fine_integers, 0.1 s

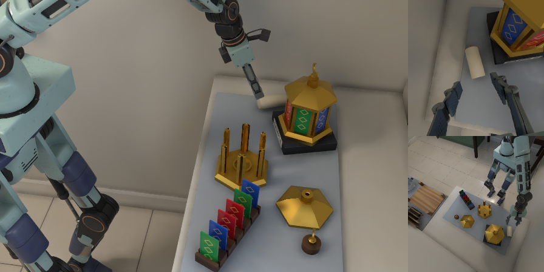R 499 462 103, 30 22 -93, 59 -80 0, 66. Base. Camera 836 -681 1073, -28 65 -71, 92 40 0
49919,46232,10292,-28241,-9306,-5427,6558,0,0,0

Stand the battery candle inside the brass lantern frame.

51057,47002,9691,-28463,-9478,-5024,5959,7,-24,0
